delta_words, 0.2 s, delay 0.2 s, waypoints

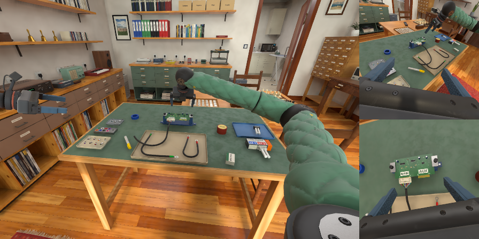R 16 339 829, -4 88 48, 100 5 -2, 110. L -476 236 571, 75 34 56, 57 8 -82, 110. Camera 527, 0 47 88, 100 0 0

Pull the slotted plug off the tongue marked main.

R left 31 down 21 away 6 tipnear 1 cw 2 tipright 1 L right 0
